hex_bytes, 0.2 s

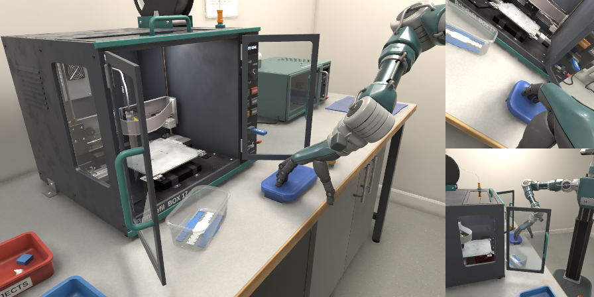R 182 395 657, -6 100 -3, -78 -3 63, 96, tips 15 -17 120, 21 111 121, 3 114 122, -12 112 119, -28 109 99. Camera 427, -1 39 92, 100 2 0

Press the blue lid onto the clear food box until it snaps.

9448038188008008000008008008008008008008017EE7FE800800800800800800
